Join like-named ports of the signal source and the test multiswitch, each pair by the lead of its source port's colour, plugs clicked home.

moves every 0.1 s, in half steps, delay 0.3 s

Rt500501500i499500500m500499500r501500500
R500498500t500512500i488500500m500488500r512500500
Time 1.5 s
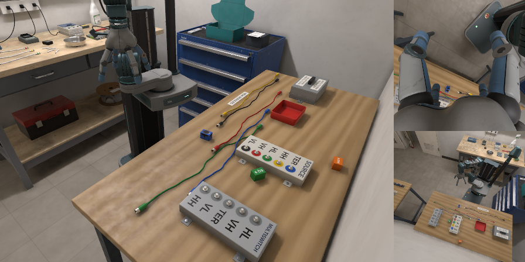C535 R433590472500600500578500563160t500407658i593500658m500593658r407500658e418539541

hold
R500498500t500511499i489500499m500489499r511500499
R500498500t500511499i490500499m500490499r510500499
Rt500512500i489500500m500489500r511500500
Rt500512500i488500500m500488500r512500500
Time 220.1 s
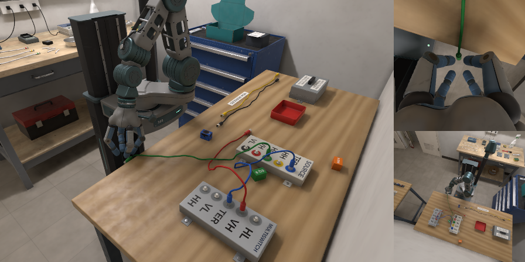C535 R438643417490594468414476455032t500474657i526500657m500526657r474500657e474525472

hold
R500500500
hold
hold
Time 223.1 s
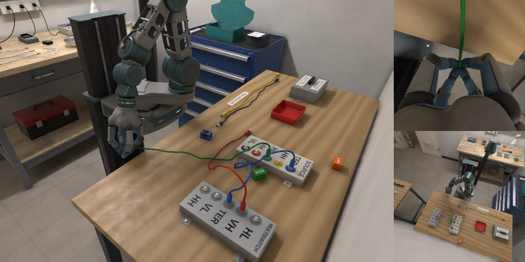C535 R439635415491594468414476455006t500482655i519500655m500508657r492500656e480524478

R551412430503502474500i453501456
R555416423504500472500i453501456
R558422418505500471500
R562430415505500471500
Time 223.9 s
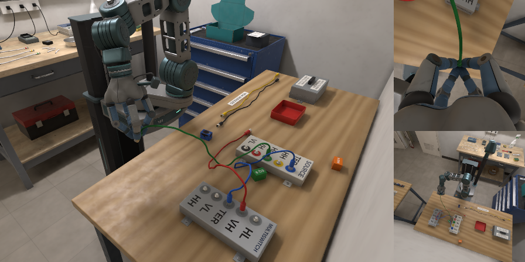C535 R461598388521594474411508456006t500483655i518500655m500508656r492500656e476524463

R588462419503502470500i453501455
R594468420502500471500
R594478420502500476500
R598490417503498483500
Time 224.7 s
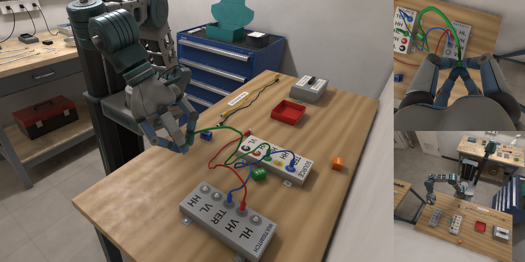C535 R497584355549584480418538458006t500483655i518500655m500508656r492500656e465531427

R578550448497480494500t501532477i452501455e515556421
R568574470498470495500i452501455e515564428
R562602487499456497500i452502455e511574424
R554620498499448497500i452502455e505578422
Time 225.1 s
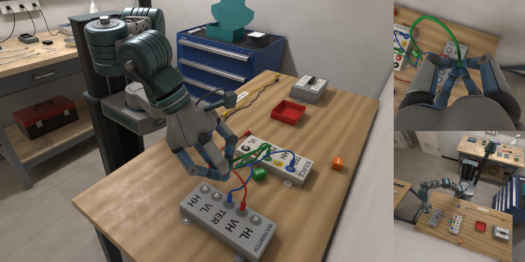C535 R516590339554583484423540450006t500483655i518500655m500508656r492500656e467541408

R543624509498444495500i452502454e494584421
R536600522500450491500i452502454e486572439
R531568531500464491500t501532477i452502454e494540467
R525534533501478494500t501532477i452502454e499510493
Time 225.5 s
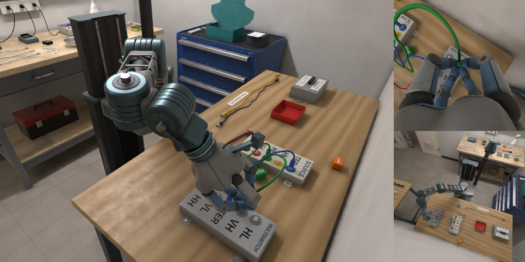C535 R528611337558582501443541429006t500483655i518500655m500508656r492500656e468557392

R518514524500490496500t501532477i452502454e507494504
R507504511t501528482i456502462m500456457r544500457
Rt501523486i461502470m500461465r539500466
Rt501522487i463503471m500462467r537500468
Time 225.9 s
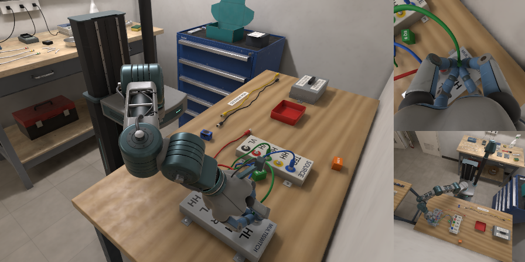C535 R534624344559579516464544418006t500483655i518500655m500508656r492500656e468562388

Rt501522487i462503471
Rt501522487i462503471
R499502502t501522487i462503471
R501510503505502498500t501522487i462503471
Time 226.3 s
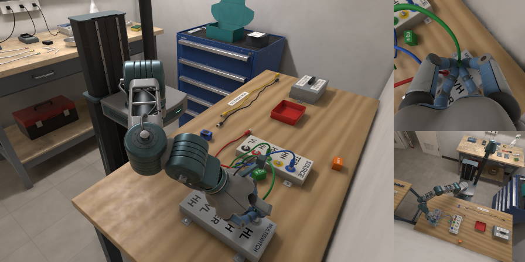C535 R535624344560578516465544417006t500482655i519500655m500508657r492500656e468561389

R502520504509506496500t501522487i462503470
R501526503507506495500t501522487i462503470
R502524504t500525484i464500473
R501520503
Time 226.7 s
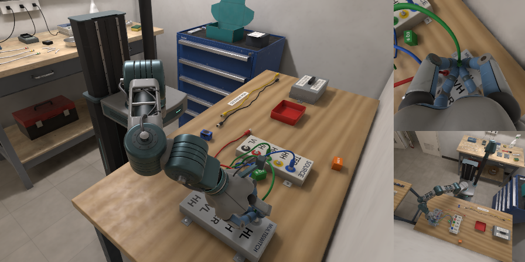C535 R535625345561578517464546419007t500482655i519500655m500508657r492500656e468562388

R502520501t500528481i460500468m500458461r541500461
R500518500t500531478i456500462m500455454r545500455
R500518500t500533475i452500456m500452448r547500448
R498520499
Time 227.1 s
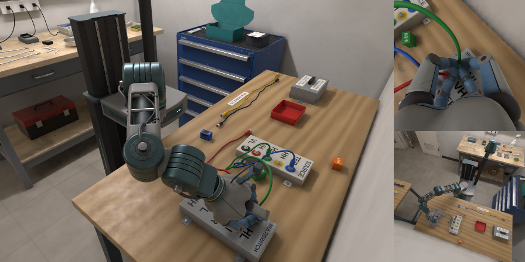C535 R535629345563576517463549421006t500483655i519500655m500508657r492500656e468562388

R498522499
R500524500r547500449
R500526500
hold
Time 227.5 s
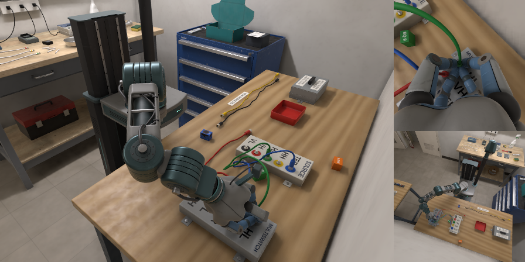C535 R535630345564575517464548420005t500483655i519500655m500508656r492500656e468562388

hold
R499514502t500530479i455500462m500456455r543500456
R496504502t500516491i472500482m500476479r524500480
R489498499t500498500i496500498m500506497r494500497
R481490494t500491503i506500502m500517501r482500501
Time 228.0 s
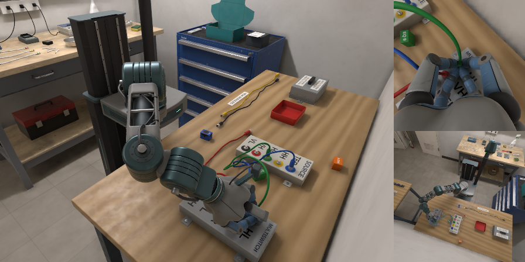C535 R535630345564575517464548420005t500483655i519500655m500508656r492500656e468562389

R465474485t500491503i506500502
R452458480t500492502i506500501m500512503
R442450485496496495500i503500501e443504484
R434442499493492489500e427480495
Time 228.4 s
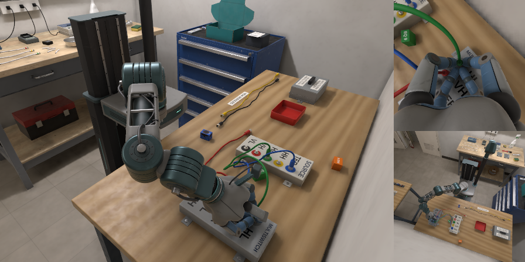C535 R533629345563576518463549421021t500477657i523500657m500517656r482500655e466562387

R434426522489490482500t500501500i499500500e415438523
R442416545485486478500t500503500e420414547
R446410571478482474500e420404572
R446412591472476468500e416410591
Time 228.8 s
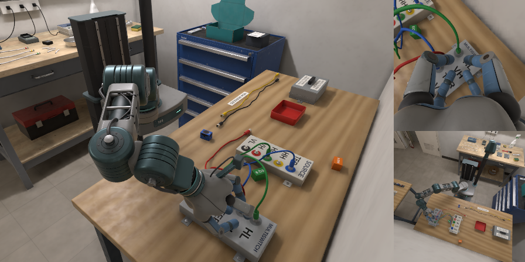C535 R521617342566574516468547418035t500471658i527500658m500525658r474500657e451557387

R450418612464472466500e423416603
R467426626460470466500e437426611
R491444633455468470500
R511466635453466473500
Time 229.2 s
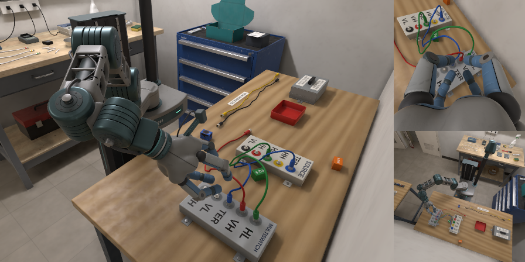C535 R509599358577562514488536407032t500474658i526500658m500525658r474500657e435538406

R527486630452464480500
R542500628452462487500
R552518624454460492500
R560540621455458495500
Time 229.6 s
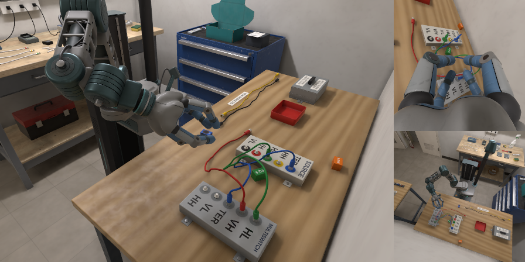C535 R508588385586549514514503401032t500474658i526500658m500525658r474500657e428527428

R567564616455456498500
R572584612458452501500
R574598609460450505500
R577602603464450507500e583514467
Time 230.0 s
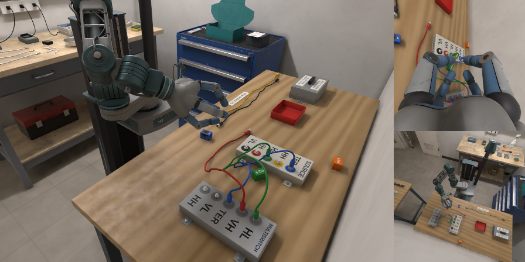C535 R519594411584550522541469414032t500474658i526500658m500525658r474500657e432525438

R573596594469454506500e592520467
R560586576476462505500e595524474
R545564551484472505500
R524538527492484502500
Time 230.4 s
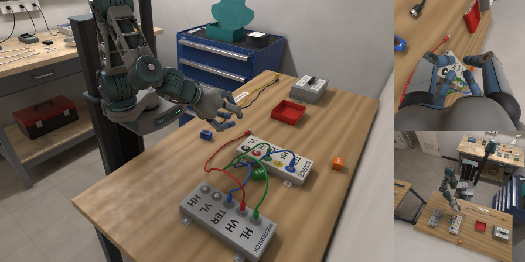C535 R535614434572560535567451445032t500474658i526500658m500525658r474500657e449527432

R508516509
hold
hold
hold
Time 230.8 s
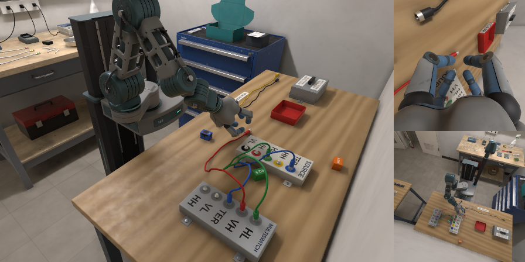C535 R542626444564565541576447463032t500474658i526500658m500525658r474500657e460530429

hold
R516516509498498499500
R532534521497496498500
R541542525
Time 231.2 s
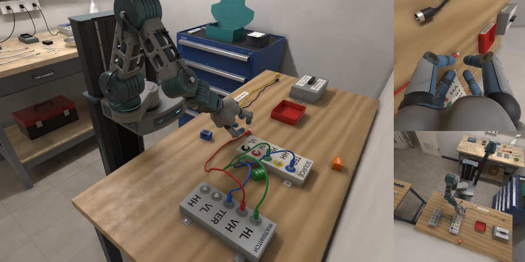C535 R542626444564565541576447462032t500474658i526500658m500525658r474500657e460530429

R536538522498498499500
R523528516
R513518510
hold
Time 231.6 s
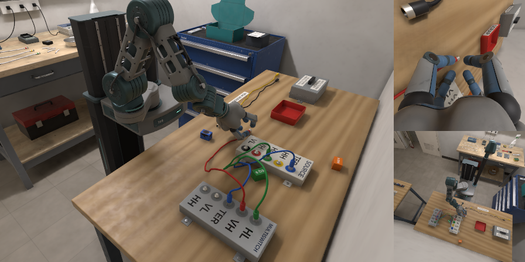C535 R549633448564565541577446465032t500474658i526500658m500525658r474500657e471534428

R503504499
Rr500500501
hold
hold
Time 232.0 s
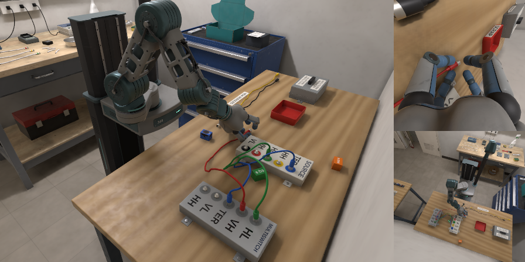C535 R551636450564565541577446465032t500474658i526500658m500525658r474500657e474535428

R501502498t500506500i494500500m500495500r506500500
R501504498
R503506499t500506500i494500500m500495500r506500500
R500506500t500501500i494500500m500495500r501500500
R500508500i494500500m500495500
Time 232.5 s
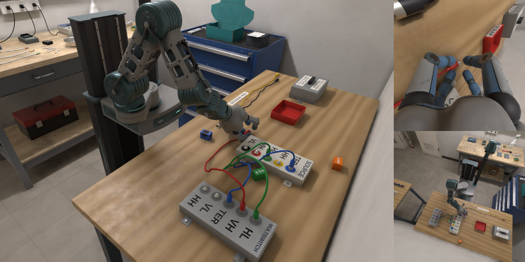C535 R551636450564565541577446465025t500479658i522500658m500522658r478500658e474535427

Rt500500499i494500500m500495500
R500510500i494500500m500495500
Ri494500500m500495500
Ri494500500m500494500r499500500
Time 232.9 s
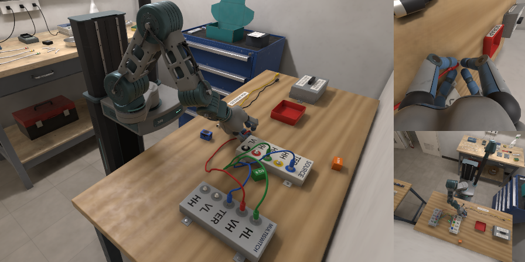C535 R551637449565564541576446465018t500480658i515500658m500517658r479500658e475536427

Ri494500500m500494500
Rm500494499
R500508500502498501500t500506498i488500494m500488494r510500496
Rt500521488i467500474m500467475r531500480
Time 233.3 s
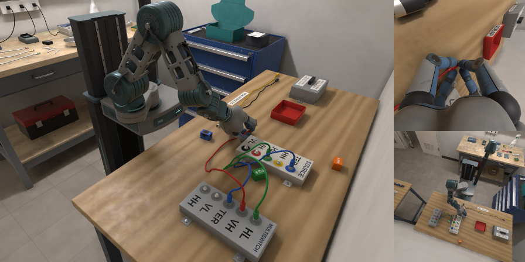C535 R551637450565564541576445465013t500480657i510500659m500512659r480500657e475536427

Rt500533477i452500452m500453453r547500461
Rt500535473i450500444m500450445r550500453
Ri452500446m500451447
Rr548500454
